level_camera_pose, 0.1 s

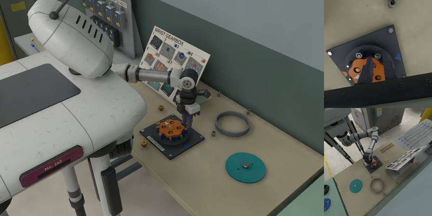R 93 916 1066, 0 100 0, 52 0 -86, 22. Base. Camera 998, -1 62 79, 100 2 0
R523729517500600500552500414022 B500500500

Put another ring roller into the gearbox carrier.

R532727517500600500552500414029
